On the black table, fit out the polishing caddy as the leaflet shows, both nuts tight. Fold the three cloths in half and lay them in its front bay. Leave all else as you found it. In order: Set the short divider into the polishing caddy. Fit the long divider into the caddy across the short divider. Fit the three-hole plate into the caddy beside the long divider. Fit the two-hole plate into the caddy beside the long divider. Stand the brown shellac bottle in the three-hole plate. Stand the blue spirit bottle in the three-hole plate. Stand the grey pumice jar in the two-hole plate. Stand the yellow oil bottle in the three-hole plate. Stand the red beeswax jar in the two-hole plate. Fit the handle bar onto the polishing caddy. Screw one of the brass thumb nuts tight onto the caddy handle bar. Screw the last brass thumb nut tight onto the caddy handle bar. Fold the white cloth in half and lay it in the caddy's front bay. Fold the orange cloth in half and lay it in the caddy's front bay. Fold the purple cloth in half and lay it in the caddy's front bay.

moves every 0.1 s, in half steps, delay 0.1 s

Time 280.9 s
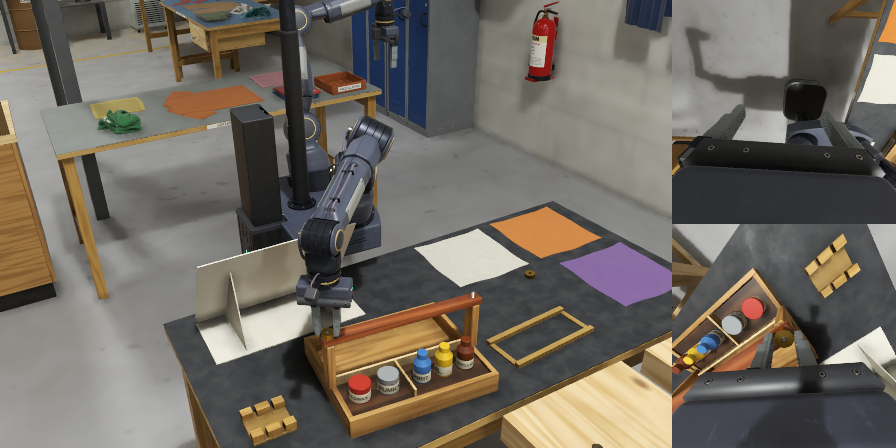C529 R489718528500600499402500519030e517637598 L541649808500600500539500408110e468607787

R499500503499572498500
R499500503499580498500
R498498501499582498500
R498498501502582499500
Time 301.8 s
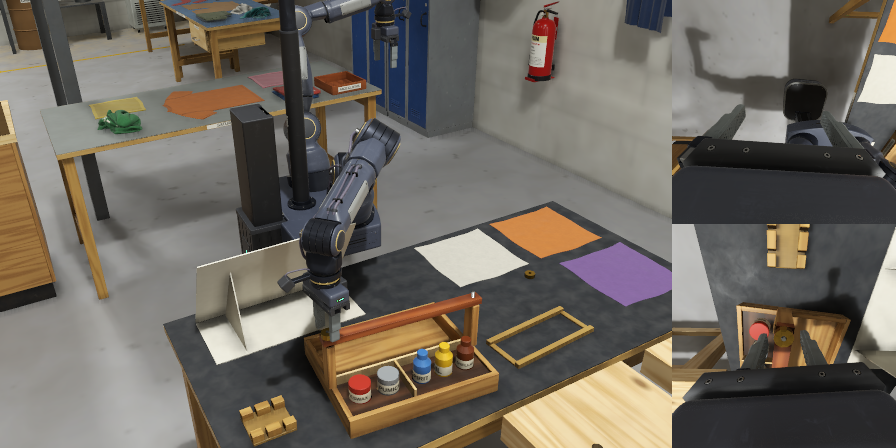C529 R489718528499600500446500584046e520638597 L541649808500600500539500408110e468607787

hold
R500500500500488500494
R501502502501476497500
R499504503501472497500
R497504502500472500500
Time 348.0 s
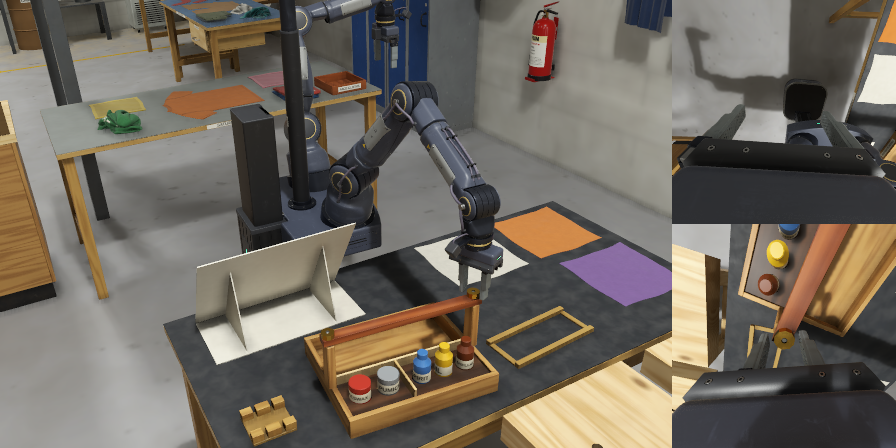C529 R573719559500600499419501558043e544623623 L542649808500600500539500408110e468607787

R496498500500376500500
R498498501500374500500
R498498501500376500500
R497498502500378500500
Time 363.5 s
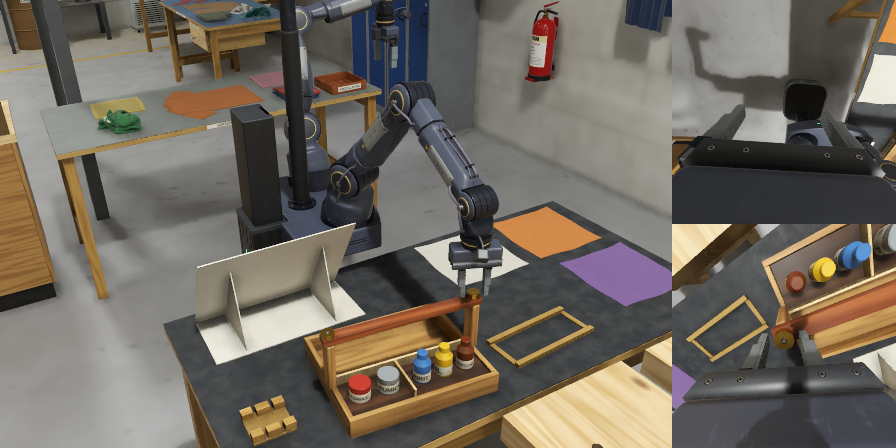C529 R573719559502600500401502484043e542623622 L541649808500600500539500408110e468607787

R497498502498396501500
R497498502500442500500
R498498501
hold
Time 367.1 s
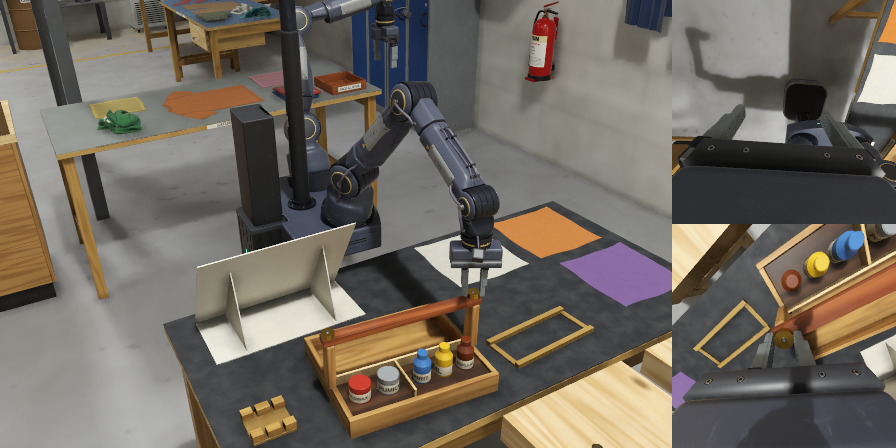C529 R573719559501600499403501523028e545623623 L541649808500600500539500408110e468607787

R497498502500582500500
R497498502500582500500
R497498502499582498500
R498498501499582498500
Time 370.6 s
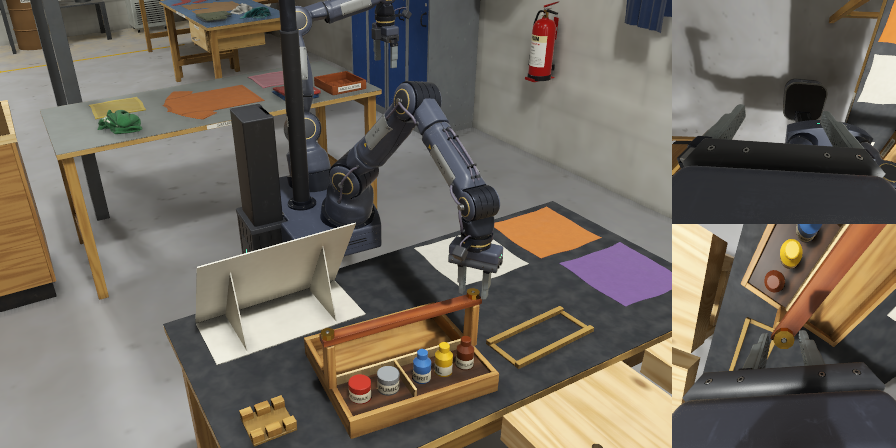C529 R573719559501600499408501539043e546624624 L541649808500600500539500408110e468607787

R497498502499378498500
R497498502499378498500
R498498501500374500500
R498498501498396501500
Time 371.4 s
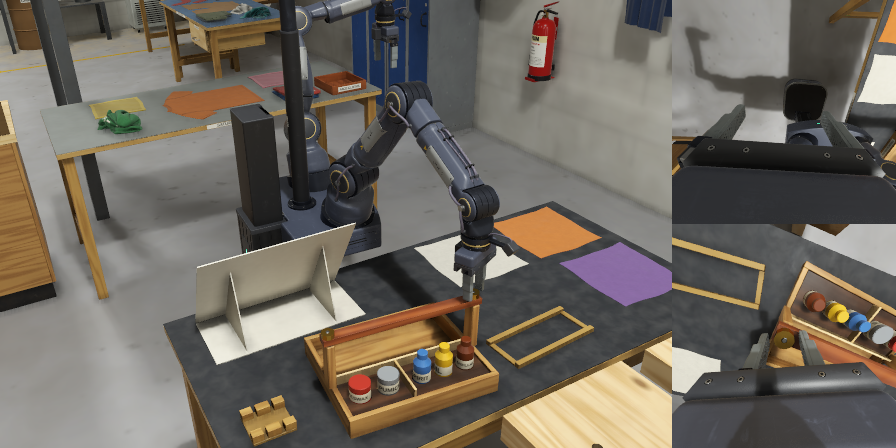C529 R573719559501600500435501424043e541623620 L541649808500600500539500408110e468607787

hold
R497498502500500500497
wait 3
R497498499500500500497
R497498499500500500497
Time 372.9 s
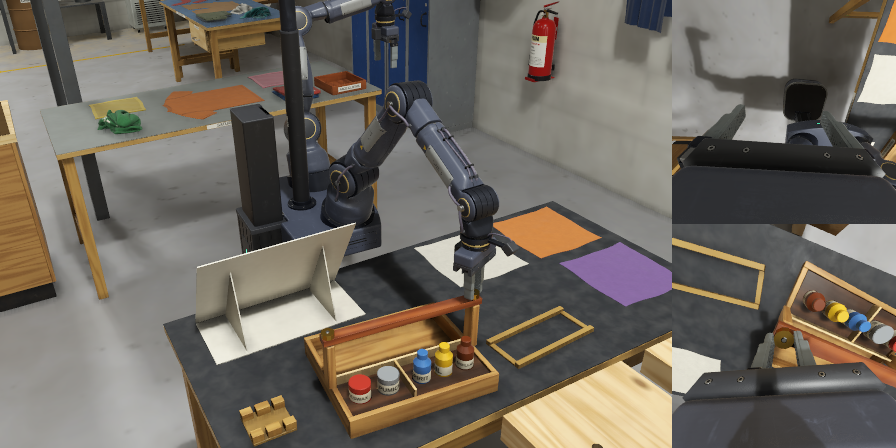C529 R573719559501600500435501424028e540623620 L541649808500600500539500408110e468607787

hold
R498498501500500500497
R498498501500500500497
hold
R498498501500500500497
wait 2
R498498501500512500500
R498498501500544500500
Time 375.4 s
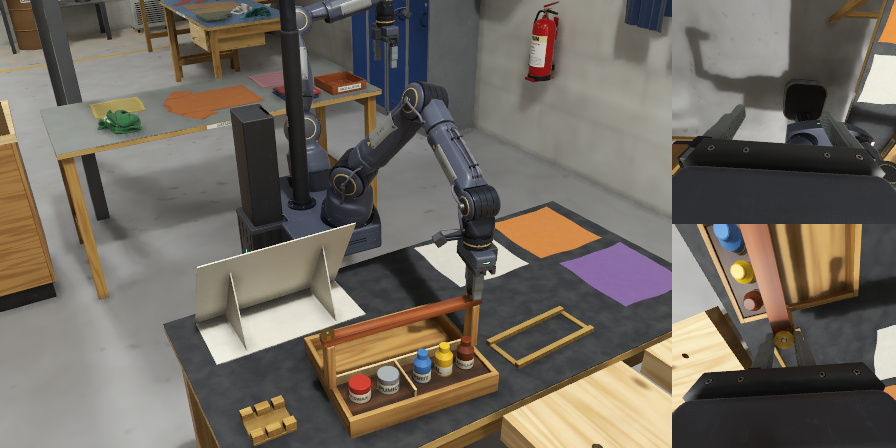C529 R573719559500600499486501599028e551625626 L541649808500600500539500408110e468607787

R497498502500582500500
R497498502500582500500
R497498502500582500500
R497498502500568500500
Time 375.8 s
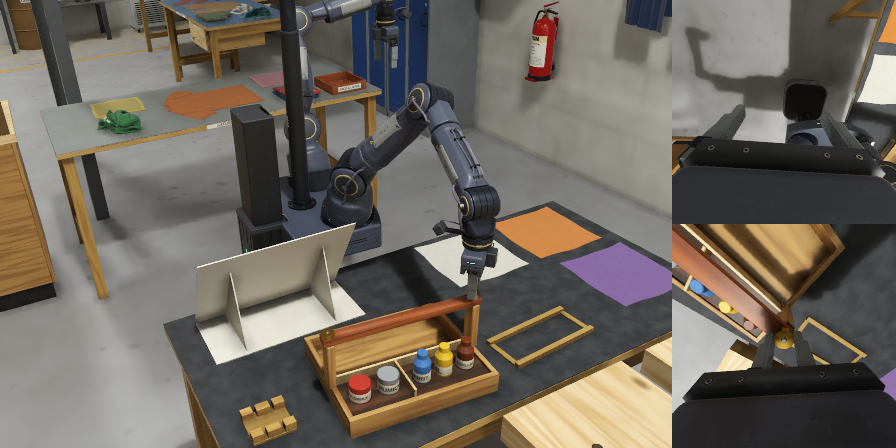C529 R573719559499600500544501590028e554627628 L542649808500600500539500408110e468607787

R497498502500540500500
hold
hold
R497498502500500500515
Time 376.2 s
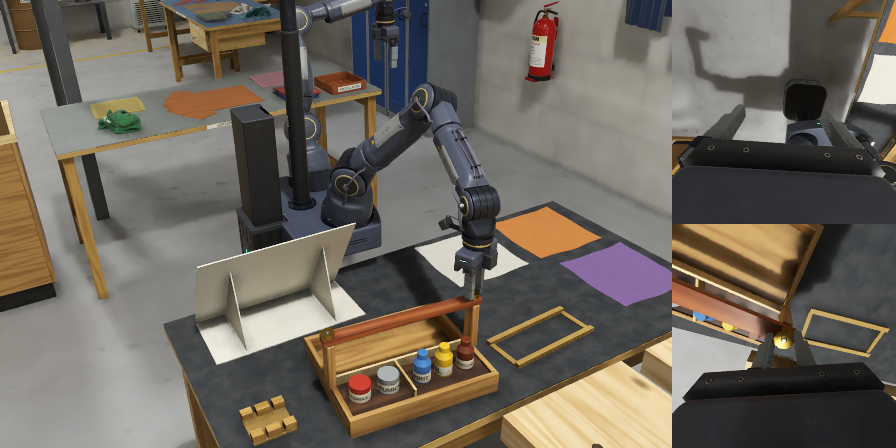C529 R573719559499600500565501576028e556628629 L542649808500600500539500408110e468607787

hold
hold
hold
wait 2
R497498499
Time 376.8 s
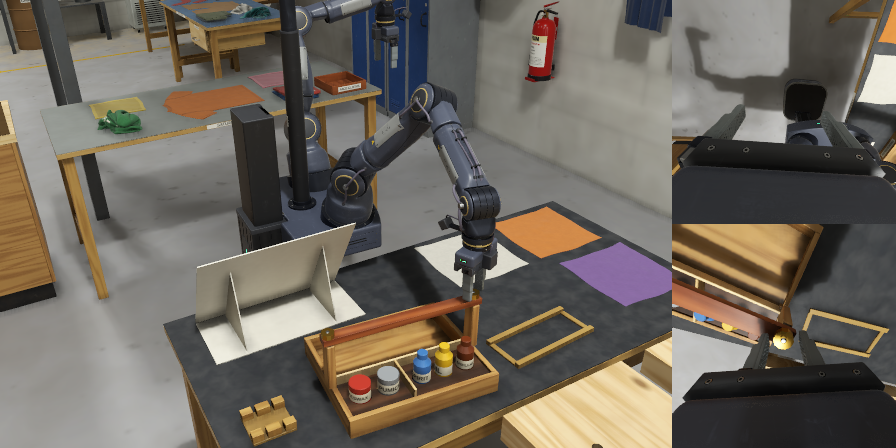C529 R573719559499600500565501576043e556628629 L542649808500600500539500408110e468607787

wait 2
R498498501500496500500
R497498499500460500500
R497498499500412500500
R497498499499384498500
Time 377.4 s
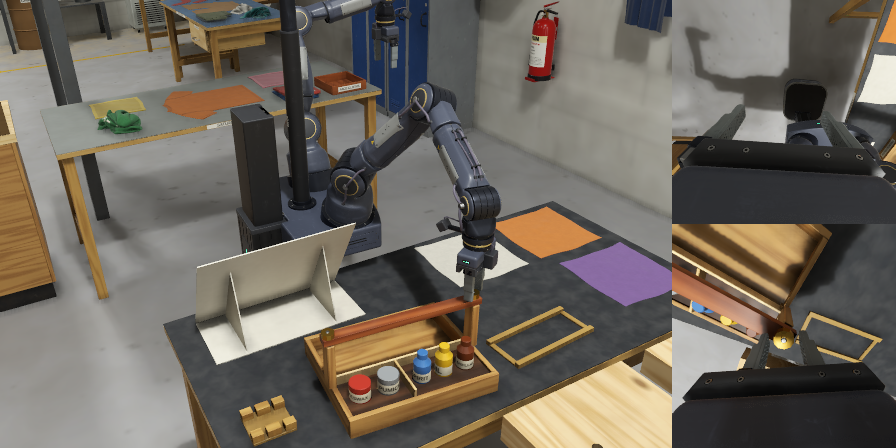C529 R573719559499600500539501592043e555627628 L542649808500600500539500408110e468607787

R497498502499378498500
R497498502500378500500
R498496501500376500500
R499498498500376500500
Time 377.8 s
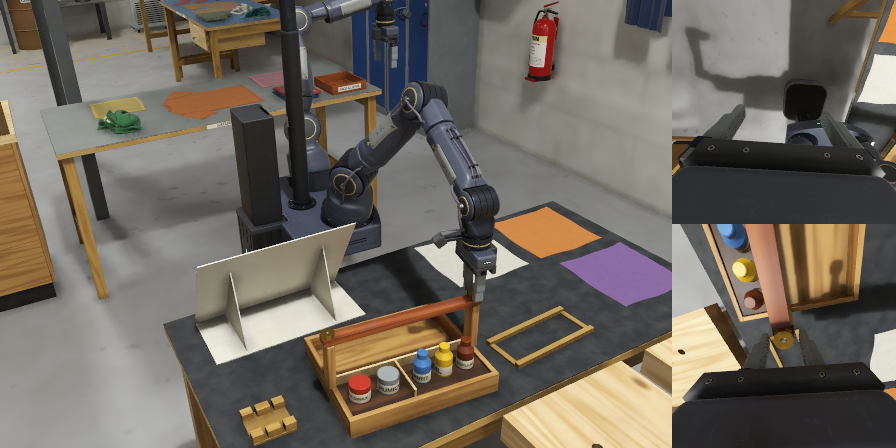C529 R573719559500600499453501588043e549625625 L542649808500600500539500408110e468607787

R497498499500378500500
R498498501500376500500
R498498501500376500500
R497498502500376500500
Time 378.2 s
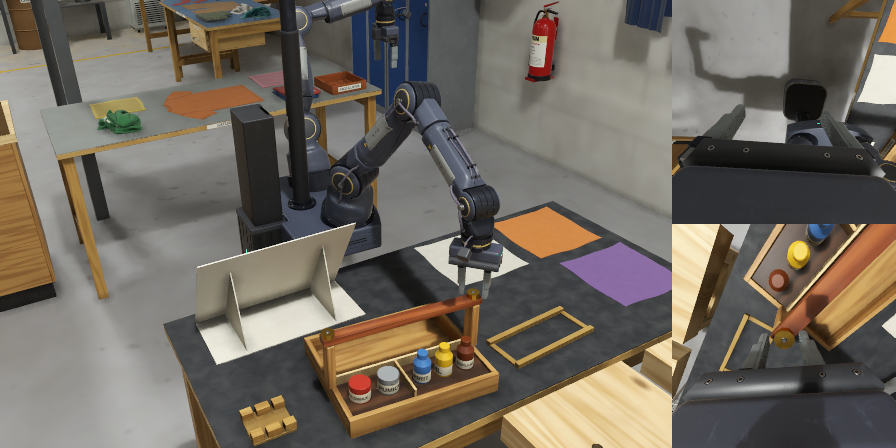C529 R573719559501600499405501530043e546624624 L541649808500600500539500408110e468607787

R497498502499376498500
R497498502499378498500
R497498499500380500500
R497498499500418500500
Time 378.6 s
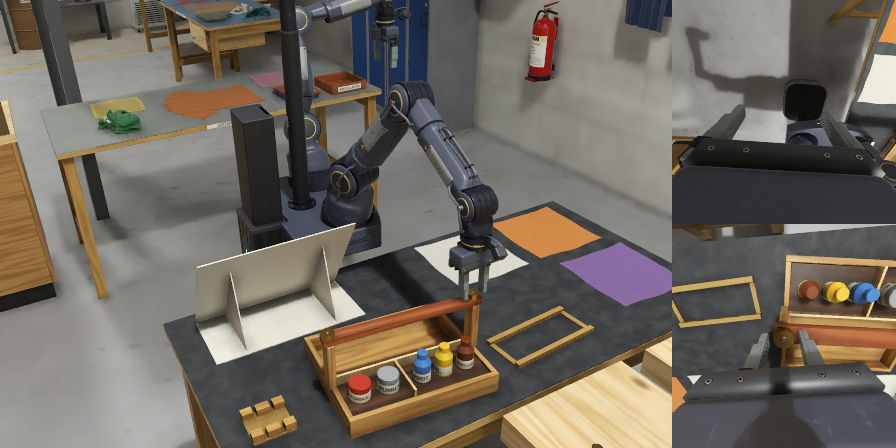C529 R573719559502600500423501436043e541623621 L541649808500600500539500408110e468607787

R498498501500464500500
R499498503
hold
hold
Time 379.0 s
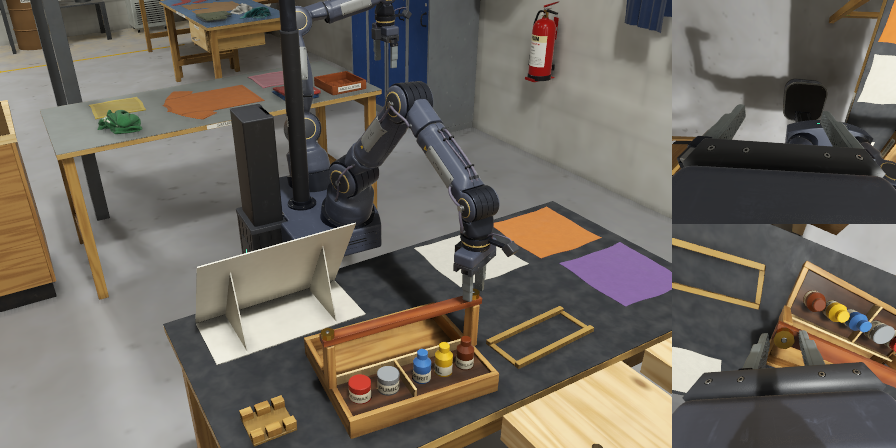C529 R573719559501600500435501424043e541623620 L541649808500600500539500408110e468607787

R498498501500500500497
hold
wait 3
R497498502500500500497
hold
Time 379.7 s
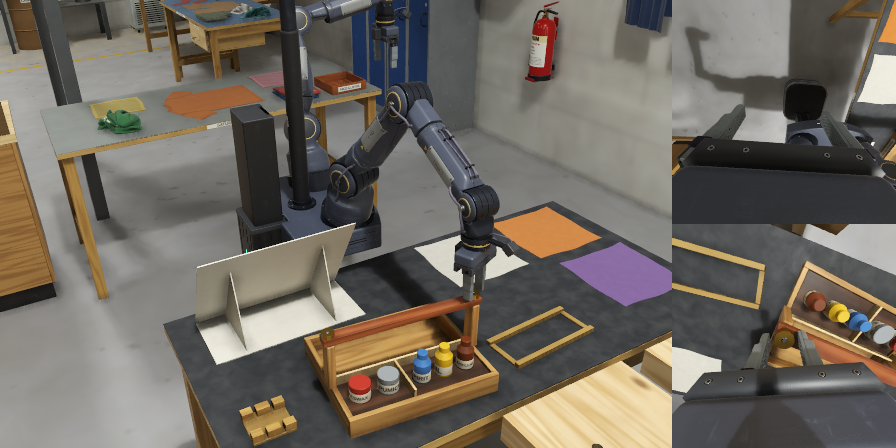C529 R573719559501600500435501424036e541623620 L541649808500600500539500408110e468607787

R498498501500500500497
hold
R498498501500500500497
hold
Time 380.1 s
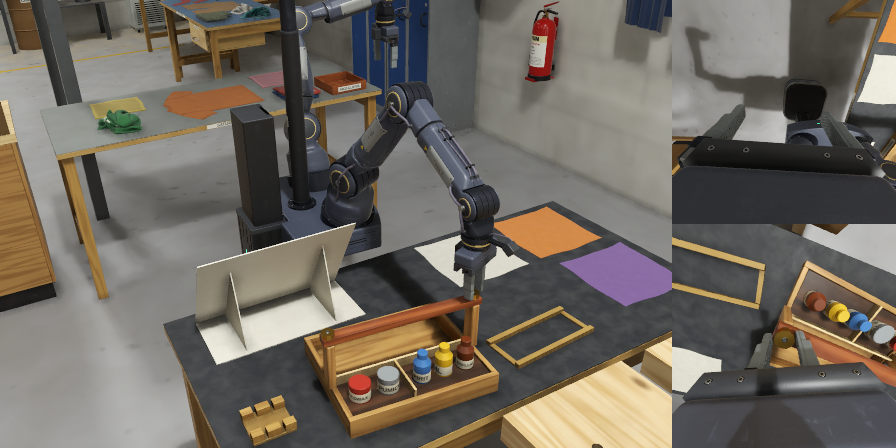C529 R573719559501600501435501424030e541623621 L541649808500600500539500408110e468607787

R496498500499500498497
hold
R498498501500500500497
hold
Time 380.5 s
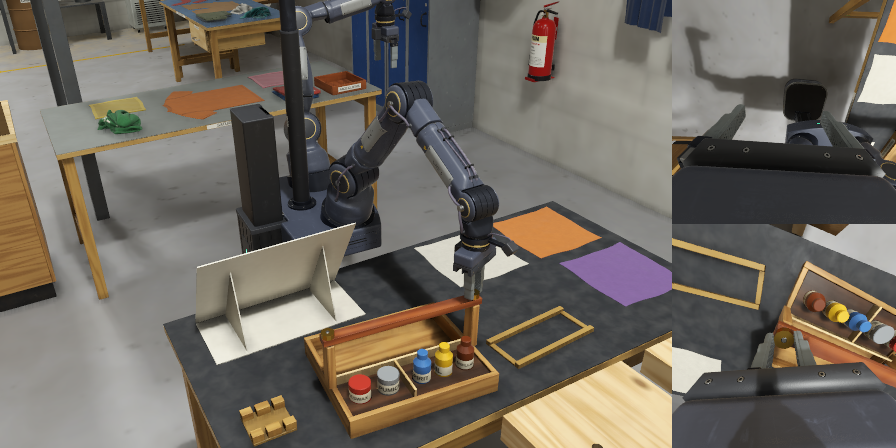C529 R573719559502600500435501424028e541623621 L541649808500600500539500408110e468607787

R498498501500500500497
R498498501500500500497
R498498501500500500497
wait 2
R498498501500512500497
R498498501500542500500
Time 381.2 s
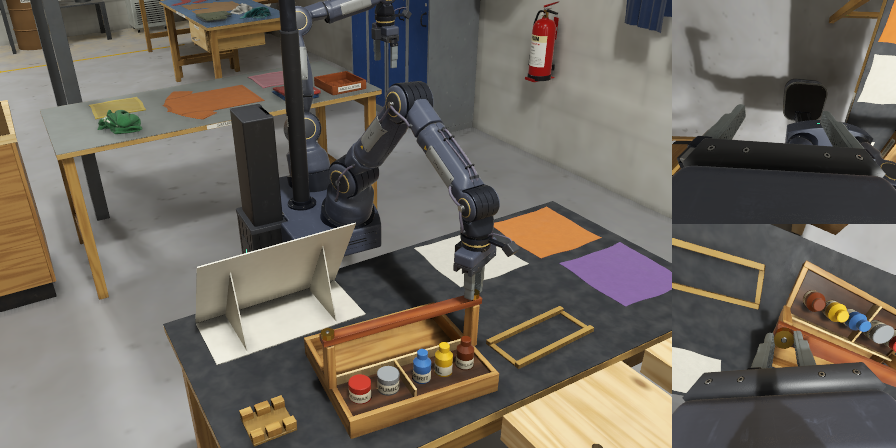C529 R573719559501600500434501425028e541623621 L541649808500600500539500408110e468607787

R498498501500570500500
R498498501500580500500
R498498501500582500500
R498498501500582500500
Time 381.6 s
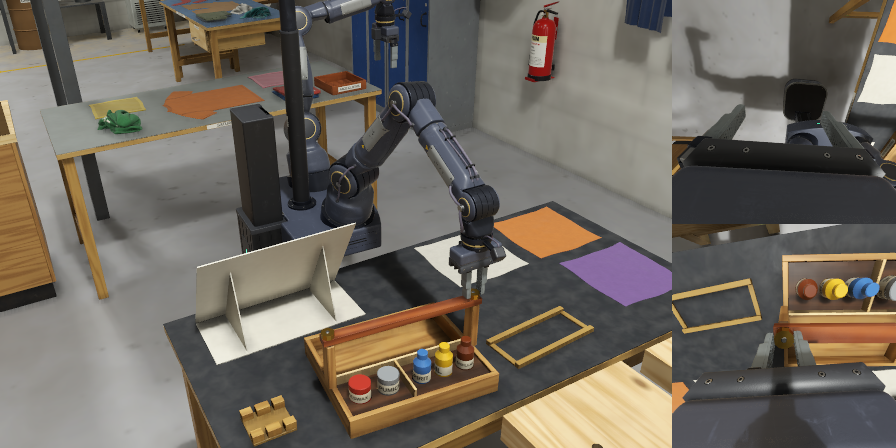C529 R573719559501600500406501465028e543623622 L541649808500600500539500408110e468607787

R498498501500582500500
R497498502499580498500
R497500502499582498500
R497500502502584499500
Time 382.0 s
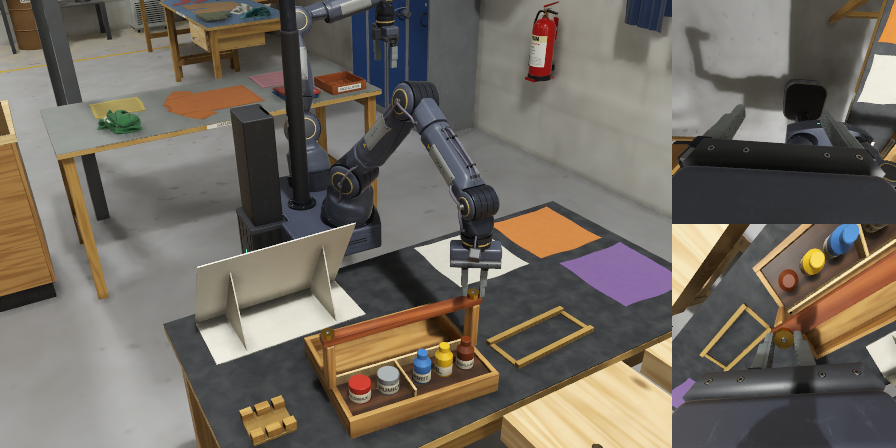C529 R573719559501600499405501530028e546623624 L542649808500600500539500408110e468607787

R498498501502584499500
R498498501502582499500
R498498501500582500500
R498498501500582500500
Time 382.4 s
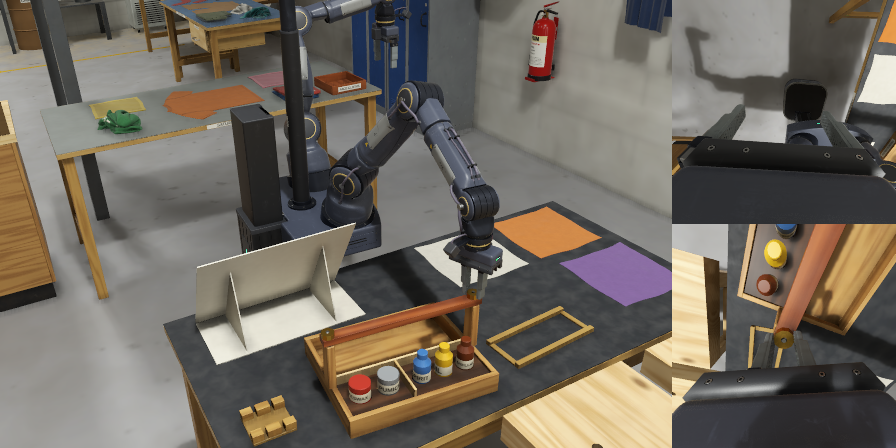C529 R573719559500600499433501575028e548624625 L541649808500600500539500408110e468607787

R498498501500580500500
R498498501500582500500
R498498501500584500500
R496498500500584500500
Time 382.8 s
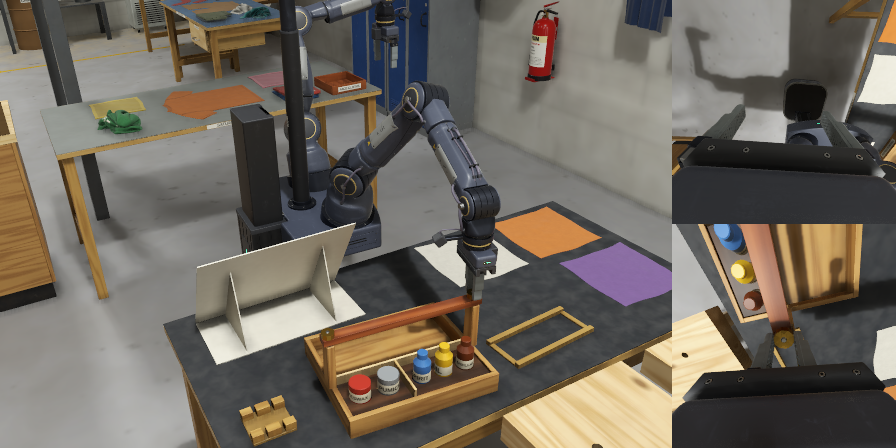C529 R573719559499600499486501599029e551625626 L541649808500600500539500408110e468607787

R496500500499582498500
R496500500499584498500
R496500500500586500500
R498498501500572500506
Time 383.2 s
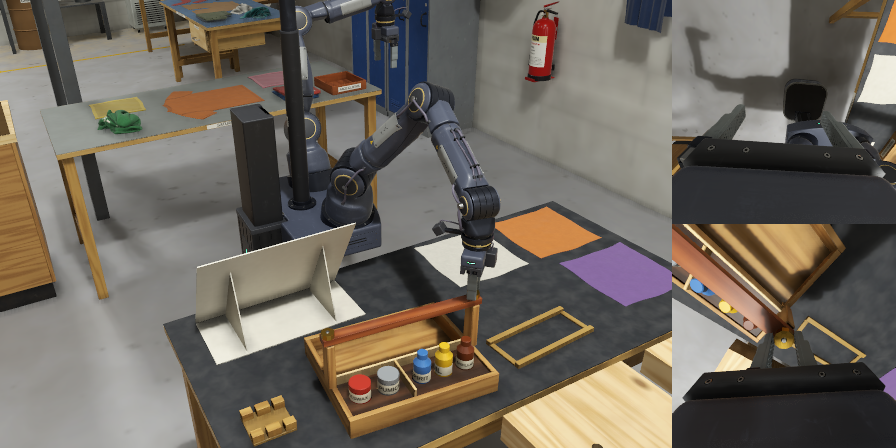C529 R573719559500600500544500590029e555627628 L541649808500600500539500408110e468607787

R498498501500540500506
R497498499500514500506
hold
hold
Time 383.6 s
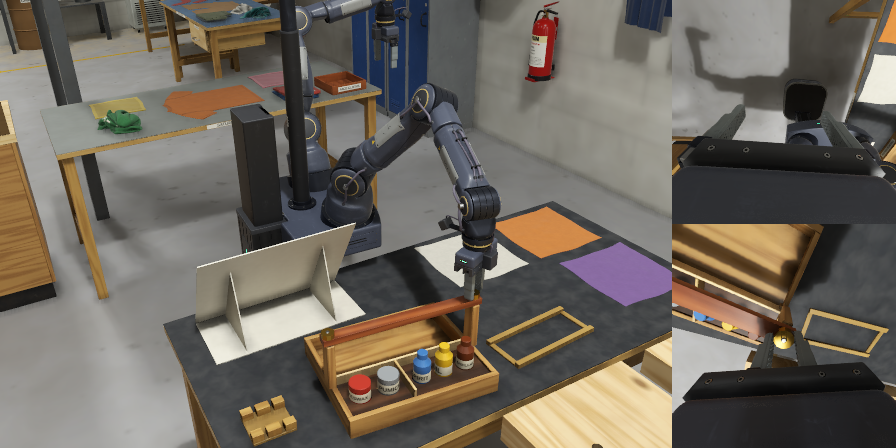C529 R573719559499600500565500576029e557628629 L542649808500600500539500408110e468607787

hold
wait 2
R497498502498500501514
hold
hold
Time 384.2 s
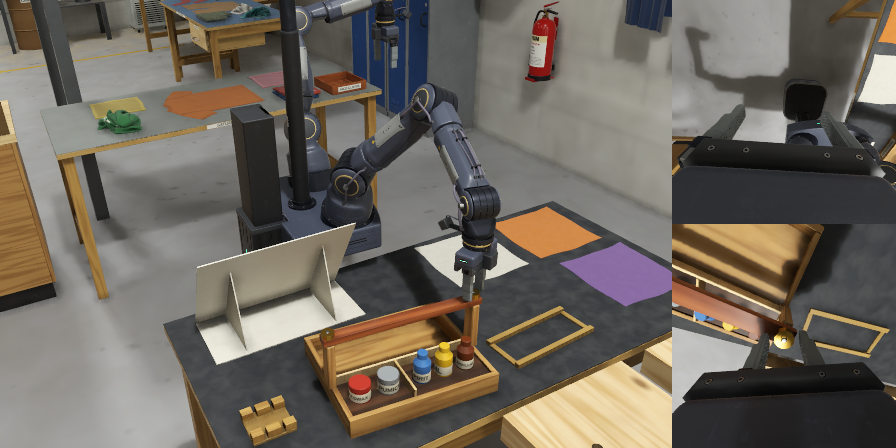C529 R573719559499600500565501576043e557628629 L542649808500600500539500408110e468607787

R497498499
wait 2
R498498501501500497497
hold
R496498500500500500500
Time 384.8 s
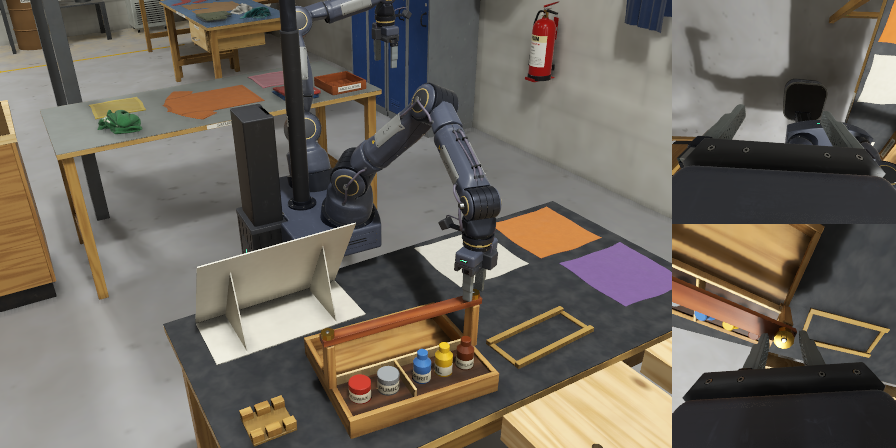C529 R573719559499600500565501576043e557628629 L542649808500600500539500408110e468607787

hold
R498500501500500500497
R498498501
R498498501500500500497
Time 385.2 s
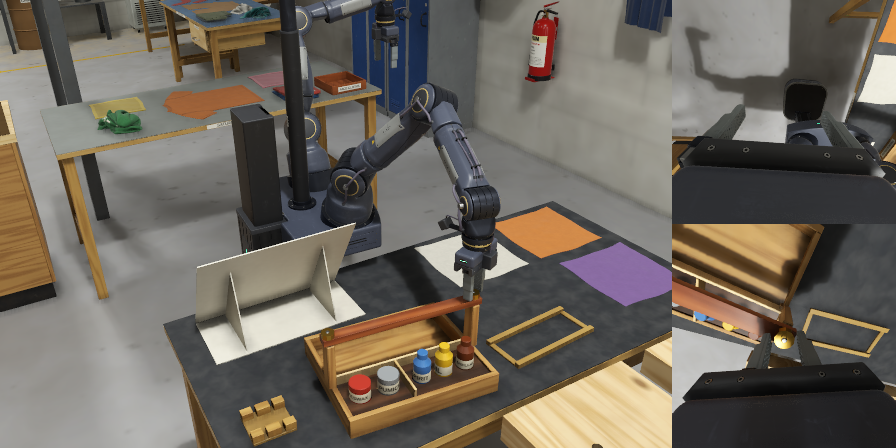C529 R573719559499600500565500576037e557628629 L542649808500600500539500408110e468607787

hold
R496498500500500500497
R496498500
R496498500500500500497
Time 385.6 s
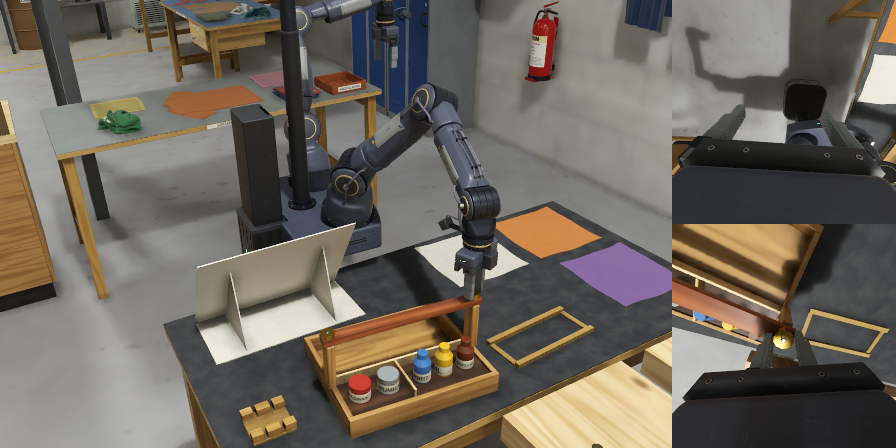C529 R573719559499600500565501576031e557628629 L542649808500600500539500408110e468607787

R498498501
R497498499500500500497
hold
R497498499499500498497
R498498501499500498497
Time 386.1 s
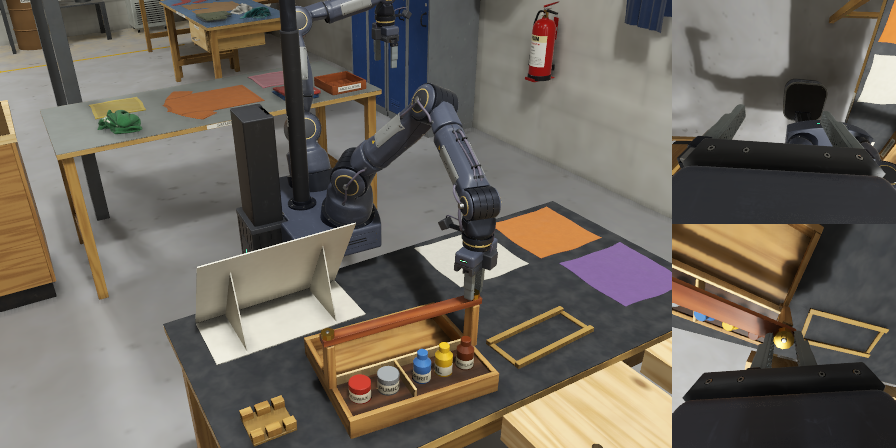C529 R573719559499600500565500576029e557628629 L542649808500600500539500408110e468607787

hold
R498498501500500500497
hold
hold
R498498501500500500516
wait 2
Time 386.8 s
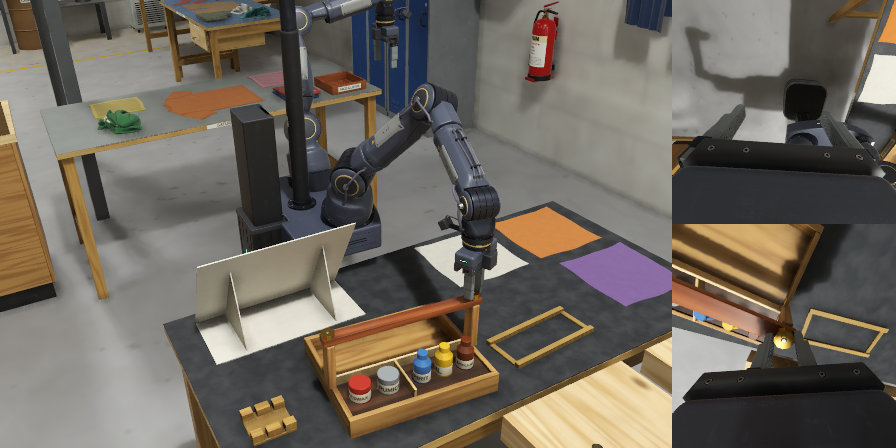C529 R573719559499600500565500576034e557628629 L541649808500600500539500408110e468607787

hold
hold
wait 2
R496498500500482500500
R496498500500436500500
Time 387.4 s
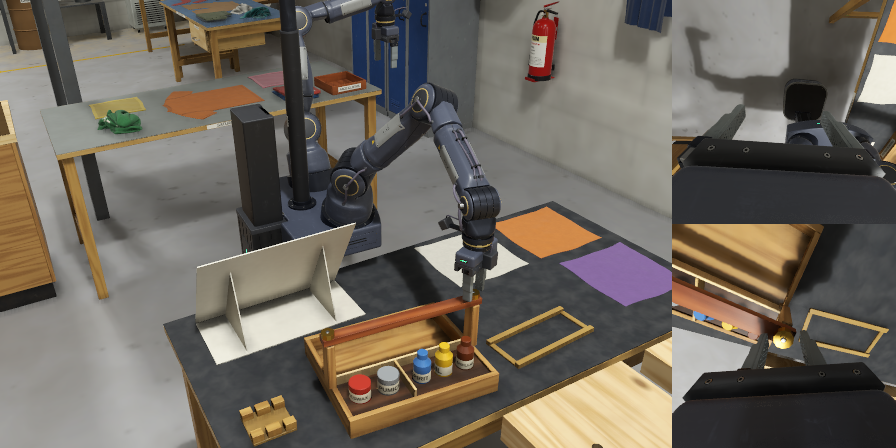C529 R573719559499600500565501576045e557628629 L542649808500600500539500408110e468607787

R496498500500396500500
R498498501502378499500
R497498499502376499500
R497498499500378500500
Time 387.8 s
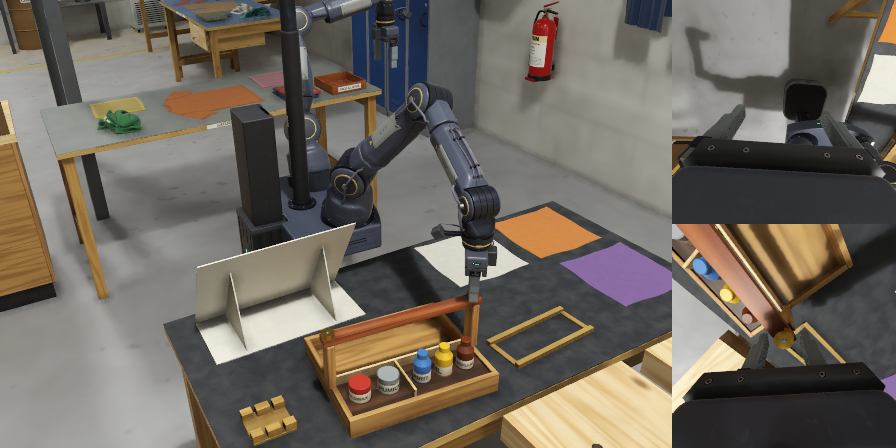C529 R573719559499600500507500600045e553626627 L542649808500600500539500408110e468607787

R497498502500376500500
R497498502500376500500
R498498501500374500500
R498498501501378502500
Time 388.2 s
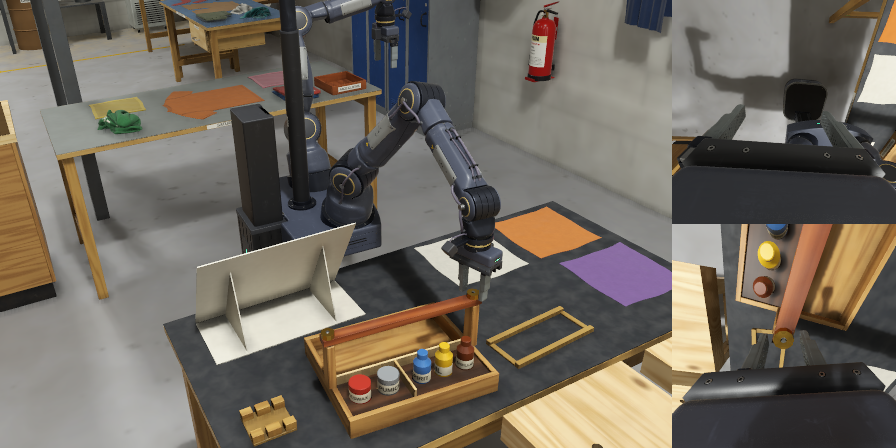C529 R572719559499600500420500559045e547624624 L542649808500600500539500408110e468607787

R498498501501376502500
R496498500503376501500
R496498500502376499500
R498498501500376500500
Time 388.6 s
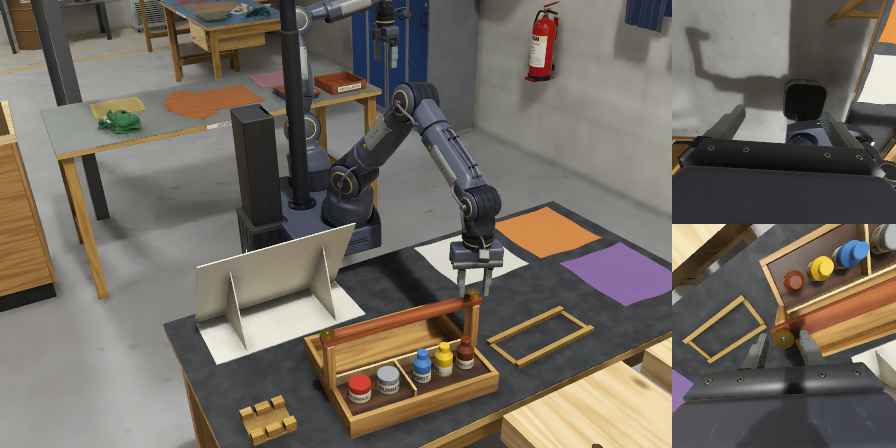C529 R572719559499600500401499485045e544624622 L542649808500600500539500408110e468607787

R498498501500396500500
R498498501500440500500
R498498501500480500500
hold
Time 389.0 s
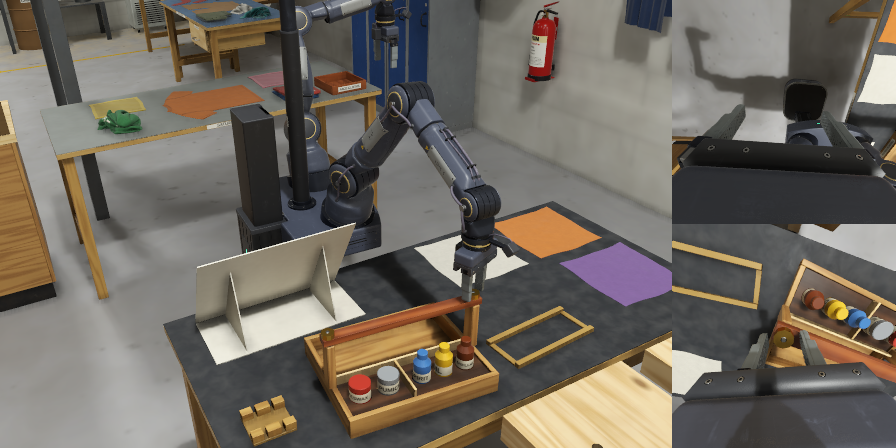C529 R573719559499600500435499424045e542623621 L541649808500600500539500408110e468607787

hold
hold
R497498499500502500497
hold
hold
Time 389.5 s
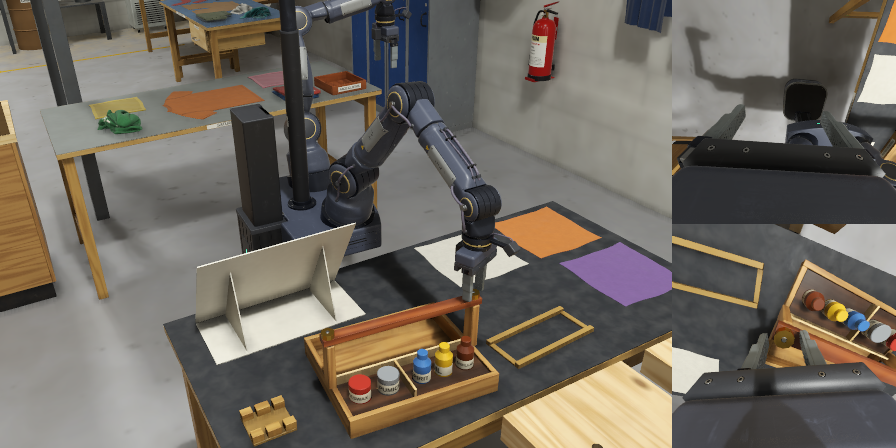C529 R573719559499600500435499424045e542623621 L541649808500600500539500408110e468607787

hold
R497498502500500500497
R497498502500500500497
R498498501500500500497
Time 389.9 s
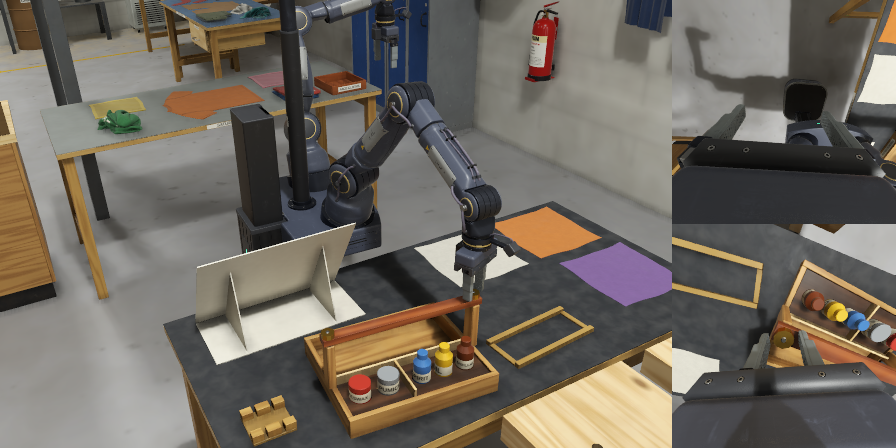C529 R573719559499600500435499424041e542623621 L541649808500600500539500408110e468607787

R498498501500500500497
R498498501500500500497
R498498501500500500497
R498498501499500498497
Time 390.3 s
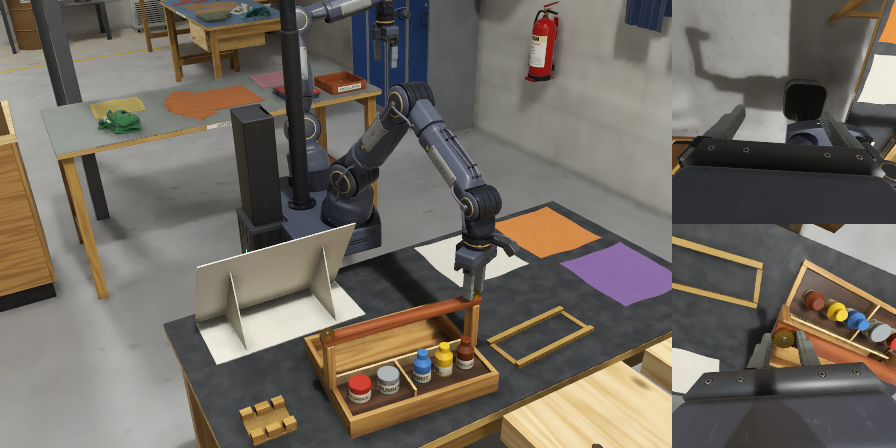C529 R573719559499600500435499424035e542623621 L541649808500600500539500408110e468607787

R497498499499500498497
R496498500500500500497
R497498502500500500497
hold
